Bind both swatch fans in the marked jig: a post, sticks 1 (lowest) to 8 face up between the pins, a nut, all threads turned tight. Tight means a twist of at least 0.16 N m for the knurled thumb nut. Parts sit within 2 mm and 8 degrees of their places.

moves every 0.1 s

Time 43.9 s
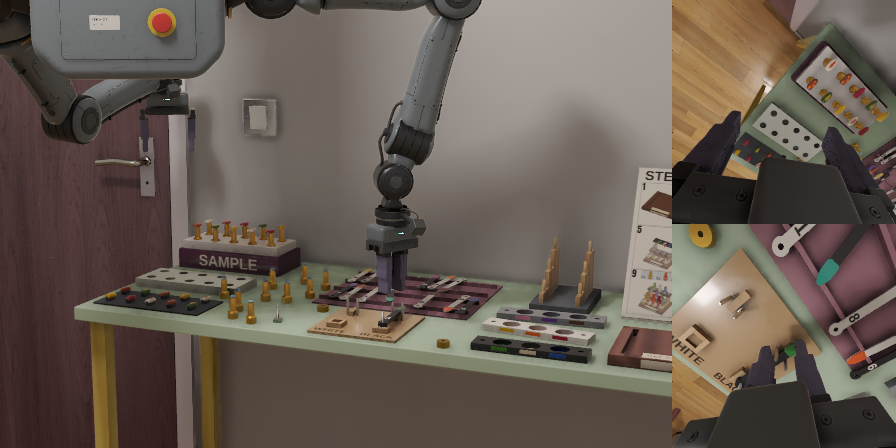C511 R528631761500600500569500572026e554489763 L405576869500600500599500512094e368549792

R501500527500445500500
R501500527500446500500
R501500527501446500500
R502500527501445500500
R502500527500445499500
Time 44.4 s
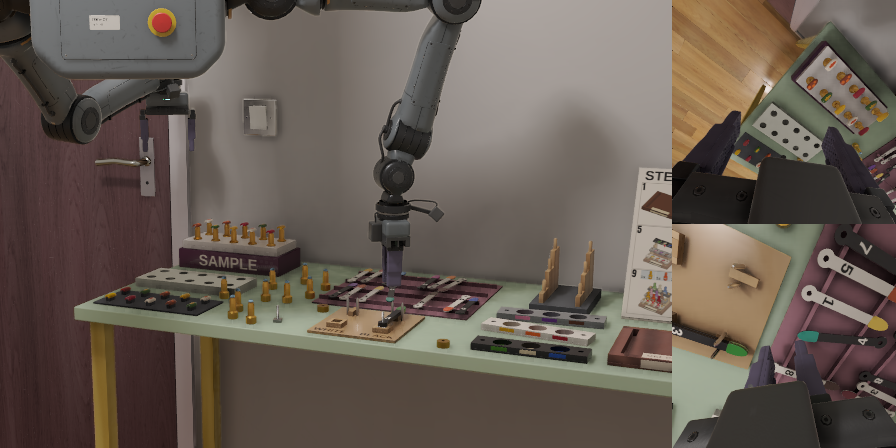C511 R529630776499600500471500596026e554490765 L405576869500600500599500512094e368549792

R501500527500445499500
R501500527500445500500
R502502527500446500500
R502505525500449500500
R501512519500466500500
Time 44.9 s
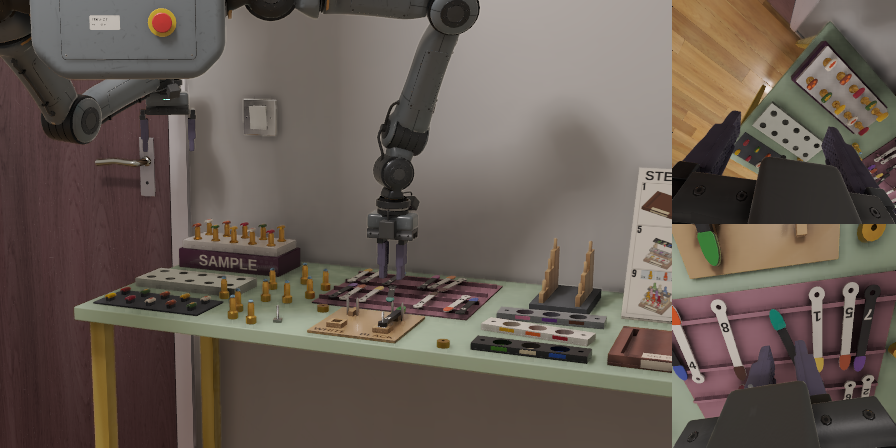C511 R530632791500600500403500524026e553494767 L404576870500600500599500512094e368549792

R500518512500485500500
R499513504
hold
hold
hold
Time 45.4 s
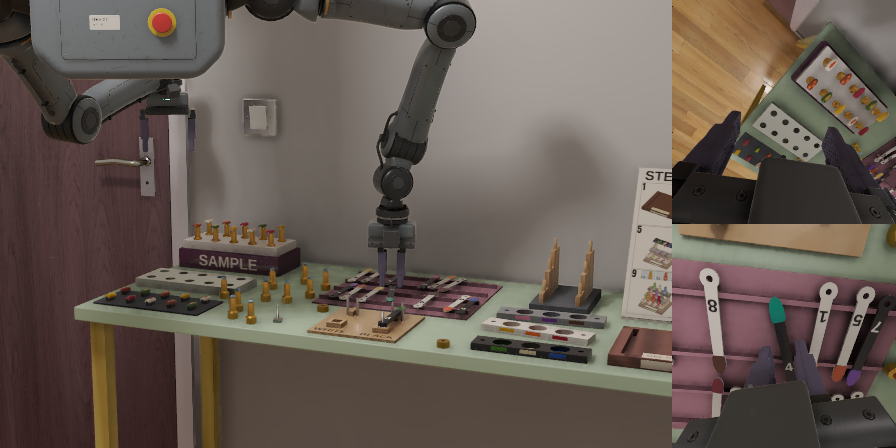C511 R529637794500600500401500511026e552500768 L405576870500600500599500512094e368549792

R501505500
R501510499
R500511499
R500510500501500500500
R500506500
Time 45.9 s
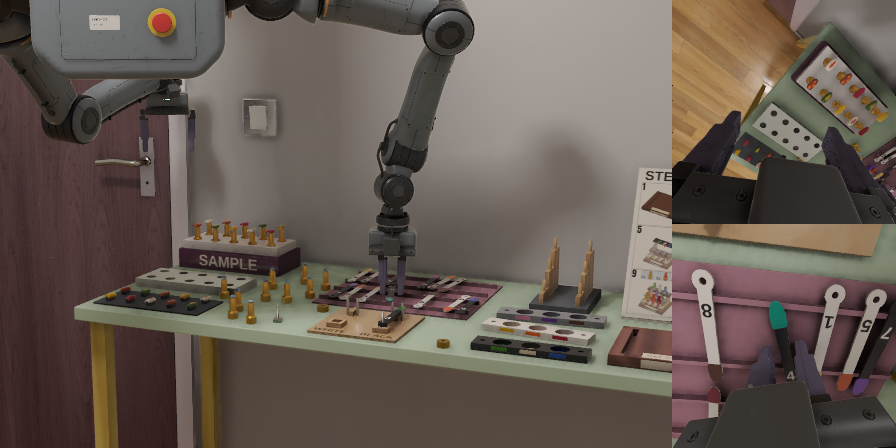C511 R530641794500600500401500511026e552503769 L404576870500600500599500512094e368549792

hold
hold
hold
R500500501500500500483
hold
hold
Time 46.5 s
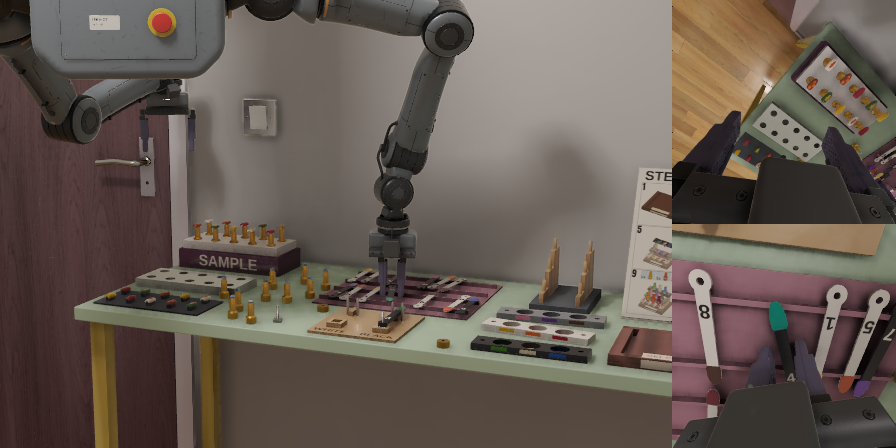C511 R530642794500600500401500511026e552504769 L404576870500600500599500512094e368549792

hold
hold
hold
R500494499
R500482499500500500496
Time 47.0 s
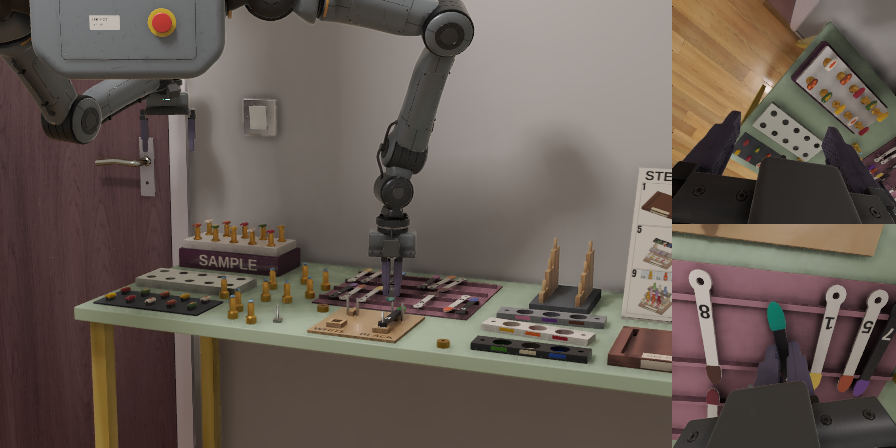C511 R530641794500600500401500511012e552503769 L404576869500600500599500512094e368549792

R500475496500510500500
R500476490500529500500
R499483482500543500500
R499491477500550501500
R499497476500553501500
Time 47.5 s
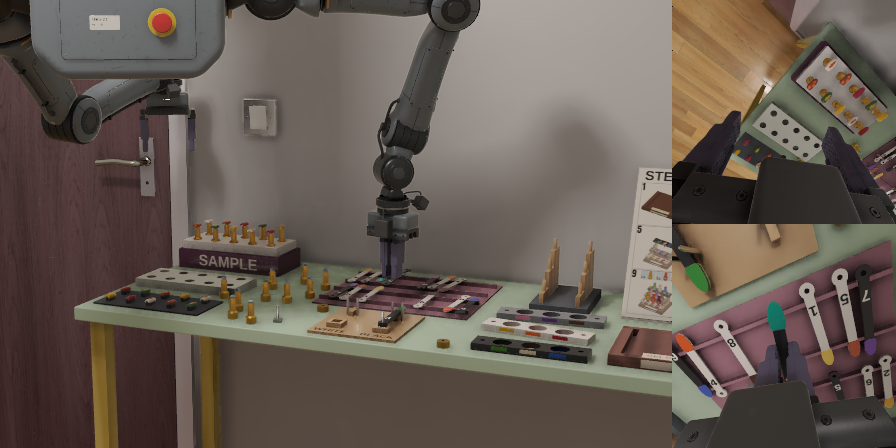C511 R529630787500600501424500565012e554491766 L404576870500600500599500512094e368549792

R500499476500554500500
R499500475500554500500
R500500475500554501500
R499500475500555501500
R499500476500555500500
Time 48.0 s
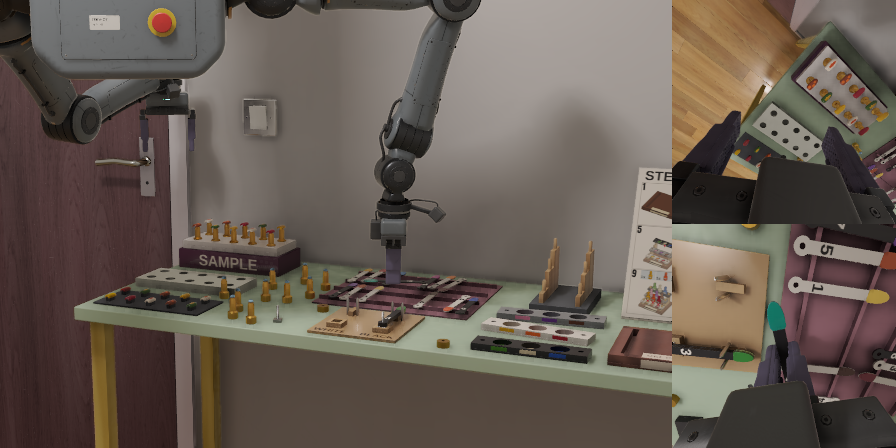C511 R529630773500600501518499598012e554488765 L405576870500600500599500512094e368549792

R499500476500554500500
R500500475499554500500
R500500475499554500500
R499500476500554500500
R499500475500554500500
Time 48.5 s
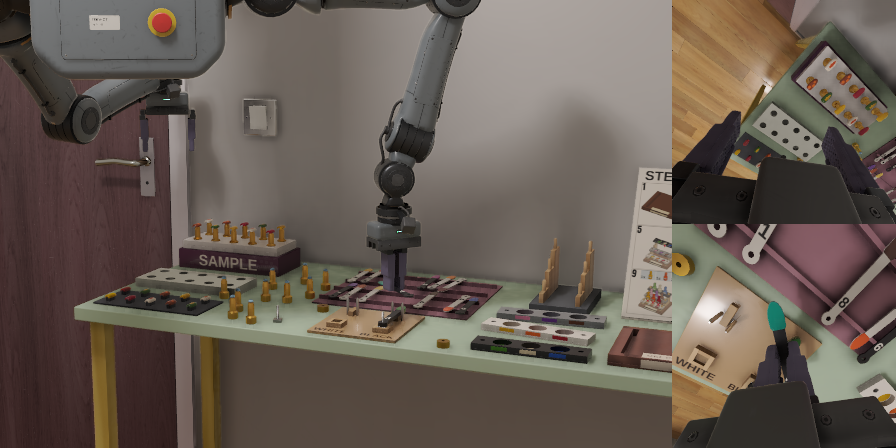C511 R529630759501600500594499533012e554488764 L404576870500600500599500512094e368549792

R500501475500554500500
R500504478500546500500
R499509482500532500500
R499509489500518500500
R500504495500507500500
